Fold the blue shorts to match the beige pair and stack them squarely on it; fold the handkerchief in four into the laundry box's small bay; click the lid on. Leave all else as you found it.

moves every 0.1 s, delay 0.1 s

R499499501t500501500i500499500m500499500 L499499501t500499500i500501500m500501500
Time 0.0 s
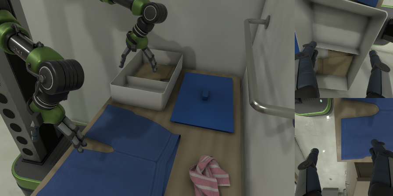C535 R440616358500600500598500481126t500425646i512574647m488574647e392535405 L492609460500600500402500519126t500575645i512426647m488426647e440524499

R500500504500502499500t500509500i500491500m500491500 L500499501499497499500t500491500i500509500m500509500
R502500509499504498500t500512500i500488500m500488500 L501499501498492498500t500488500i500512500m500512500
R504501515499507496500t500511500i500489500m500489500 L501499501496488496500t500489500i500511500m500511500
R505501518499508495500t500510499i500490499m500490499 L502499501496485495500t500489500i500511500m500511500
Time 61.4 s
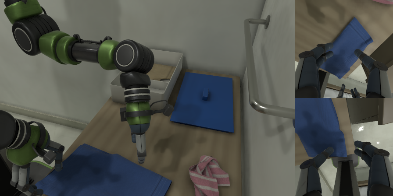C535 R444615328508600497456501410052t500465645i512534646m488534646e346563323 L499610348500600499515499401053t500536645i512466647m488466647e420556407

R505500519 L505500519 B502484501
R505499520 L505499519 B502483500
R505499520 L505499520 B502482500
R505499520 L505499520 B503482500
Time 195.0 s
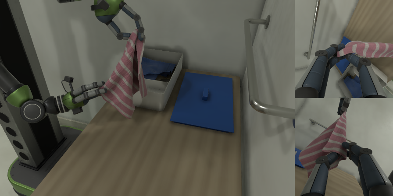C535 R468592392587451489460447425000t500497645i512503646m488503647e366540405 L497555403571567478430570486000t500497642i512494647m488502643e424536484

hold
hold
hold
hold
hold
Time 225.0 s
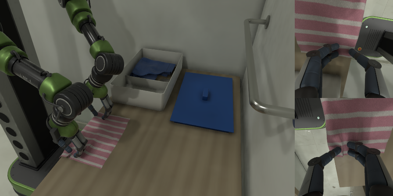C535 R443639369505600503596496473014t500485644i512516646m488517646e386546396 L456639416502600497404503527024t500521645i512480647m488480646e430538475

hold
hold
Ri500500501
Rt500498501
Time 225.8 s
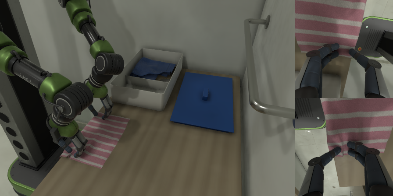C535 R443639369505600503596496473015t500484644i512516646m488517646e386546396 L456639416502600497404502527023t500521646i512481647m488480646e430538475

Rt500520491i500483493m500483494 Li500505500
R500501501t500529482i500476488m500475488 Lt500499500i500505500m500504501
R500501500t500523486i500479490m500479490 Li500505500m500504501
R500501500 L501502500i500505500m500505500
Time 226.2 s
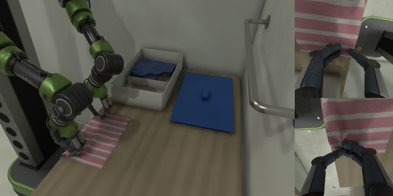C535 R443639369505600503596496473000t500497639i512506642m488506642e386546396 L455639416501600497404502527017t500520646i512487647m488485647e430538475

R500502500 Li500506500m500506500
R500502501 Li500506500m500506500
R500502501t500519488 L500501501i500506500m500506500
Li500506500m500506500
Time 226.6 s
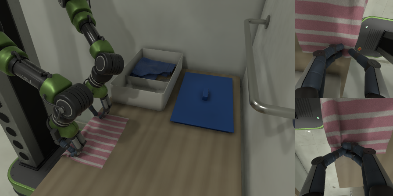C535 R443640369505600503596496473000t500497639i512505643m488506643e387546396 L456639416502600497404502527011t500520646i512493647m488491647e430538475

L500502500i500506500m500506500
Li500505500m500506500
Lt500496499i500503499m500503499
Lt500482493i500513493m500512493
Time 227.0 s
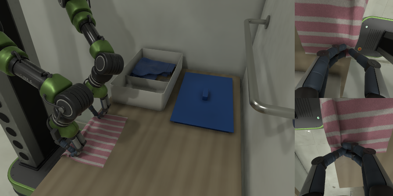C535 R443640369505600503596496473000t500497639i512505643m488506643e387546396 L456639416502600497404503527005t500520646i512499647m488497647e430538475

Lt500470485i500521487m500521488
Lt500468481i500523484m500523485
R499501501 Lt500472483i500522486m500521487
L499501501
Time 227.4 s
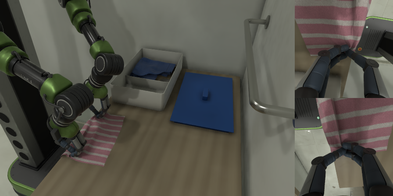C535 R443640369505600503596496473000t500497639i512505643m488506643e387546396 L456639416502600497404503527000t500512643i512504643m488503643e430538474

Li500520487m500519488
L499502501
R499502501
hold
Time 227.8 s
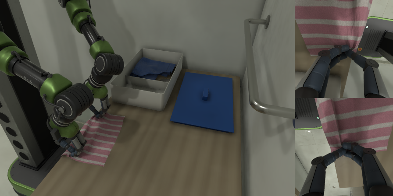C535 R443640369505600503596496473000t500497639i512505643m488506643e387546396 L456639416502600497404503527000t500512643i512504644m488503643e430538474

hold
hold
R499501501
hold
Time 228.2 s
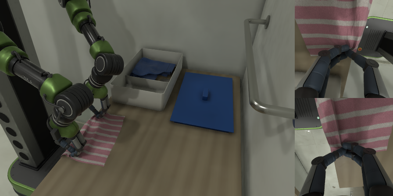C535 R443640369505600503596496473000t500497639i512505643m488506643e387546396 L456639416502600497404503527000t500512643i512504644m488503643e430538474

hold
R499502501
hold
hold
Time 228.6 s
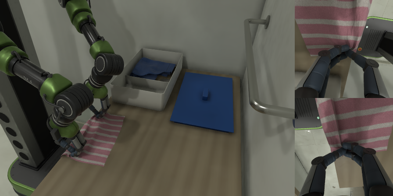C535 R443640369505600503596496473000t500497639i512505643m488506643e387546396 L456639416502600497404503527000t500512643i512504644m488503643e430538474

hold
R499501501 L499502501
hold
hold
R499502500
hold
hold
R499502501
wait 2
R499499501500500499500 L500499501500500499500
R500496501499500498500 L500496501499500497500
R500493500499500497500 L500493501499500496500
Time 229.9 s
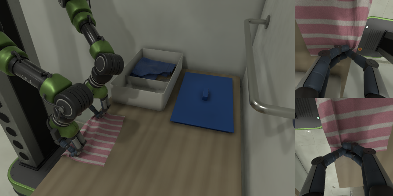C535 R443639369506600503596495473000t500497639i512505643m488506643e386546396 L456639416503600497404504527000t500512643i512504644m488503643e429539475

R500490500499500496500t500520488m500483491 L500491501499500496500
R500488500498500496500i500482491 L500490501498500496500
R500488501498500496500 L500489501498500495500
R500488500498499496500m500482491 L500489501498500495500
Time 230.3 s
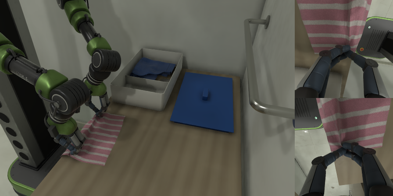C535 R443636369510599501596491473000t500497640i512505643m488506643e382546398 L456636416508600495404509527000t500509642i512507642m488503643e426541479

R501488500499499496500 L500489501499500495500
R500490500499500496500 L500490501499500496500
R501491500499500496500t500521487i500481490 L500492501499500496500
R500494501 L500495501
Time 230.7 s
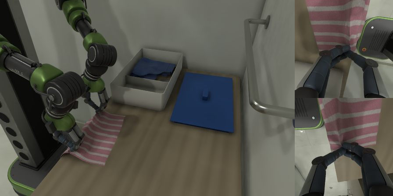C535 R444632369515599500595486474000t500497640i512505643m488505643e378547400 L457632416514599494405515527000t500509642i512507642m488503643e423543483

Rm500482490
R499499501m500481490
hold
hold
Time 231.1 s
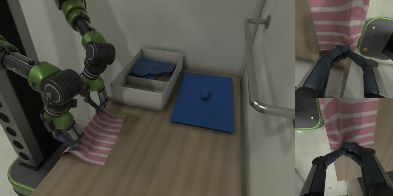C535 R444632369516599500595485474000t500497640i512505643m488506644e377547400 L457632416515599493405516527000t500509642i512507642m488503643e422543484

hold
hold
R500496501499500499500 L500496500500500499500
R501492500499500497500 L500492500499500497500
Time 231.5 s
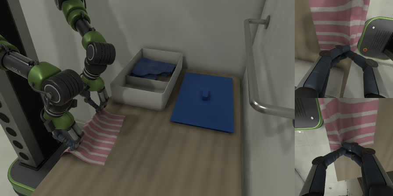C535 R444631369516599499595484474000t500497640i512505643m488505644e377547400 L457632416515599493405516527000t500509642i512507642m488503643e422543484

R502489500498500496500 L501489500498500496500
R502487500498501495500 L501487501498500495500
R502486500498501494500 L503485500498500495500
R503484499498501494500 L504484500498500494500
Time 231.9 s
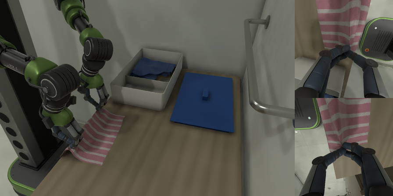C535 R445627369522598497594479473000t500497640i512505643m488505644e374547402 L458627416520598491406522526000t500509642i512507642m488503643e420544487

R505483499498500493500 L505484499498500493500
R506483499498500492500 L506483499498501492500
R507482498497500492500 L506482499497501492500
R509482497497501491500 L507482499497501491500
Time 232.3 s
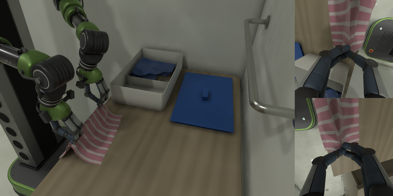C535 R447621368530595495592470474000t500497640i512505643m488505644e370547404 L460622415528595489408530526000t500509642i512507642m488503643e418545490

R510482497497501492500i500481490 L509482498497500492500
R511482497497501492500 L511482497497500492500
R513481496497500493500 L513481497498500493500
R515481496498500493500 L515481496498501493500
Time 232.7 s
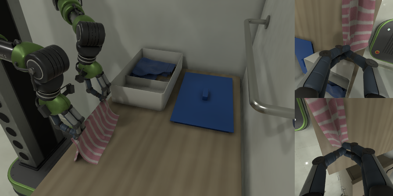C535 R451615366539592491588460474000t500497640i512505644m488505644e368547405 L464615414537592486412540525000t500509642i512507642m488503643e416545492

R517481495498501493500 L517481495498501493500
R518482494498501493500 L519483495498501493500
R519485494498501494500 L519485494498501494500
R520487494498500494500m500481490 L520487495498501494500
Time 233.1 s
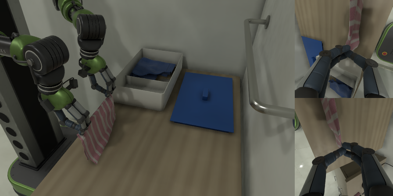C535 R458609364546588489584453474000t500497640i512505644m488505644e370547404 L471609412544588483416547525000t500509642i512507642m488503643e417545491

R520490494498500495500 L520490494498500495500
R520493494499500496500t500521486 L520493495499500496500
R519495494i500481489 L520495494
R519496494 L519496495
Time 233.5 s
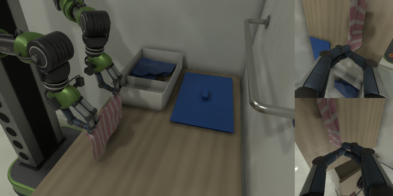C535 R465606362550586488582448475000t500497640i512505644m488505644e374547402 L478606410548586482418551525000t500509642i512507642m488503643e419544489

R518497494499500499500 L518497495500500499500
R518496494 L518497495
R516497495 L517497496
R516497495 L516497496
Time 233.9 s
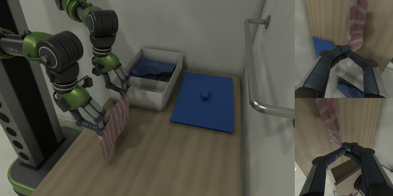C535 R472605360551585488581448475000t500497640i512505644m488505644e379547399 L485605408549585482418552525000t500509642i512507642m488503643e423543485

R514498496 L515498496500500499500
R513498496500500499500 L514499497
R511499497 L512499497
R509499497 L509499498
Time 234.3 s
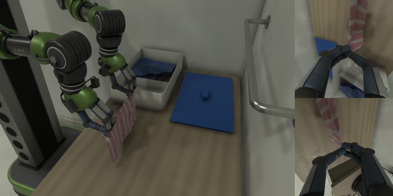C535 R477605359551585488581447475000t500497640i512505644m488505644e384546397 L490605407549585482419553525000t500509642i512507642m488503643e426542482

R506499499 L506499499
hold
hold
L499499501
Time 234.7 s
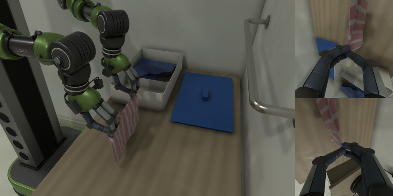C535 R479605358551585488581447475000t500497640i512505644m488505644e385546397 L492605406549585482419553525000t500509642i512507642m488503643e427541481

hold
hold
hold
hold
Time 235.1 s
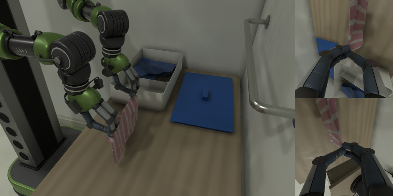C535 R479605358552585488581447475000t500497640i512505644m488505644e385546397 L491605406549585482419553525000t500509642i512507642m488503643e427541481

hold
hold
hold
hold
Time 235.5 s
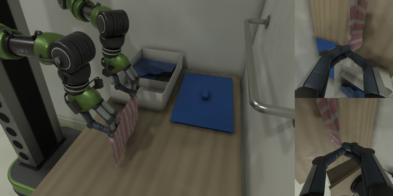C535 R479605358552585488581447475000t500497640i512505644m488505644e385546397 L491605406549585482419553525000t500509642i512507642m488503643e427541481

R497502501 L497502502
R495504502500501501500 L495505503500501501500
R492507503501501502500 L492507503
R491507503 L491508503500501502500
R490509504501500502500 L490509504500500502500
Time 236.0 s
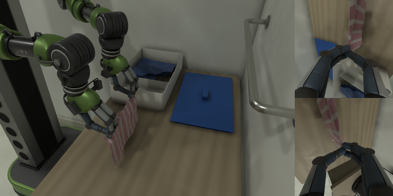C535 R477607359550586488582449474000t500497640i512505644m488505644e384546397 L489607407548586481418552526000t500509642i512507642m488503643e426542482

R489509504500500502500 L489509505500500502500
R487510505501500503500 L488510505500500502500
R486510505 L486510505501500502500
R485510505501500502500 L485511506501500503500
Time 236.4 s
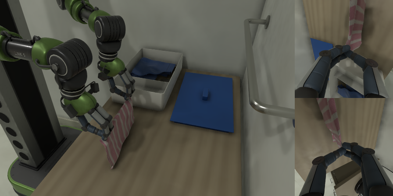C535 R472611360548587489583451474000t500497640i512505644m488505644e382546398 L485611408546587482417549526000t500509642i512507642m488503643e425542483

R485510505501500502500 L485511506501500503500
R484511506501500503500 L485511506501500503500
R483512506501500504500 L484512506501500503500
R483513506501500504500 L484513507501500503500
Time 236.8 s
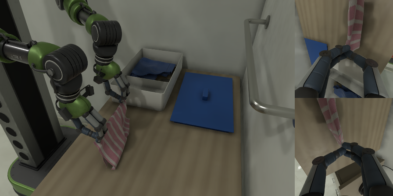C535 R467615362545589490585454473000t500497640i512505644m488505644e379547399 L480615409543589483415546526000t500509642i512507642m488503643e423543485

R484513506501500504500 L483514507501500504500
R484514506501500504500 L484514506501500504500
R484515506501500504500 L484514506501501505500
R484515506501500505500 L485515506502501505500
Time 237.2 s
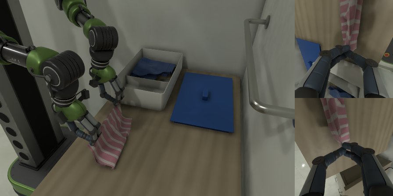C535 R462620363540591491587459473000t500497640i512505644m488505644e377547400 L474620411538591484413541527000t500509642i512507642m488503643e422543486

R485515506501500505500 L485515506502500505500
R486514505502500505500 L486515506502500504500
R486515505502500504500 L486515505501500504500
R486514505502500504500 L486515505501500504500
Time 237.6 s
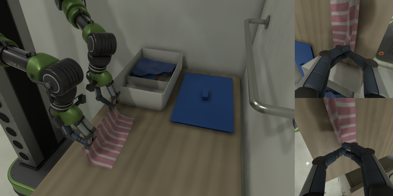C535 R456626365535593493589465472000t500497640i512505644m488505644e377547400 L469626413533593486411536528000t500509642i512507642m488503643e421543486

R486514505501500504500 L486514505501500505500t500476485
R487513505501500504500 L487514505501500504500
R488513505501500504500 L488513505501500504500
R489513505501500504500 L489513505501500504500
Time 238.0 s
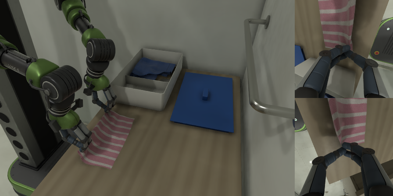C535 R452631366530595494591469472000t500497640i512505644m488505644e376547400 L465631414528595487409531528000t500509642i512507642m488503643e421543485

R490512504501500504500 L490511504501500504500
R491511504501500503500 L491511504501500503500
R491509503501500503500 L491510503501500503500
R492508503 L492509503
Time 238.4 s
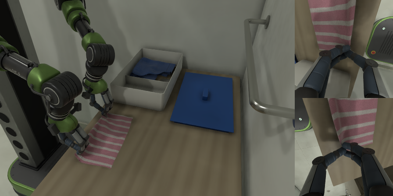C535 R448635367526596495592474471000t500497640i512505644m488505644e377547400 L461635415524596488408527528000t500509642i512507642m488503643e422543484

R493507503501500502500 L493507503501500502500
hold
L498502502
R499500501
